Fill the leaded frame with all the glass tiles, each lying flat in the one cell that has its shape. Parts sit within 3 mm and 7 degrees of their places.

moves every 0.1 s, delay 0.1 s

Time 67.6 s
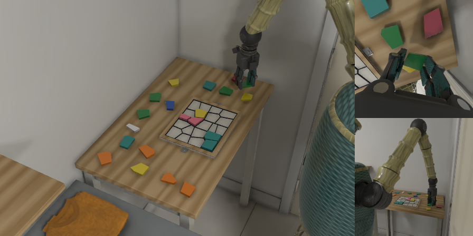C541 R564778621500600500590500543046e599614575

R476499478500451500500
R476500477500450500500
R477500477499450500500
R477499478499451500500
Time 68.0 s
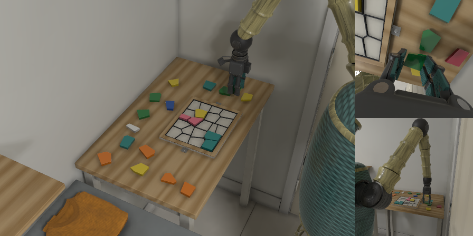C541 R554778611500600501534499594046e602615578

R478499480500453501500e510508517
R479501480500455501500e508510517
R480502480500458500500e505512517
R481503482500461500500e502513516
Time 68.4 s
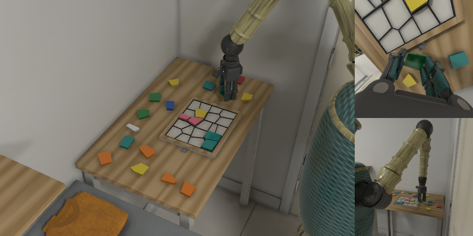C541 R544778602500600500462500593046e606618584

R483504484499464500500
R486505486499469500500
R488505488500474500500
R490503491500481501500
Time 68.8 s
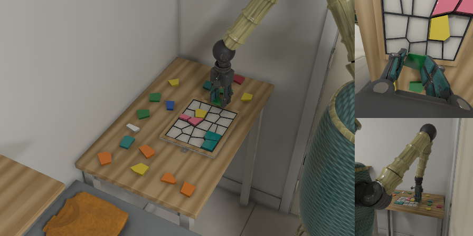C541 R537780595500600500419501559046e606624591

R493502493500487501500
R497501497500493500500
hold
hold
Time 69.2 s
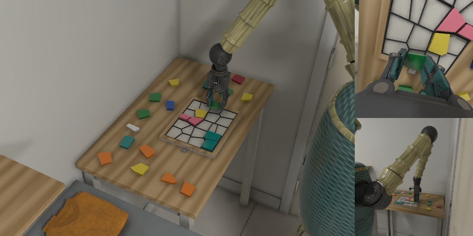C541 R534781592500600500408500539046e605626593

R500500499500500500500
hold
hold
hold
R500503500
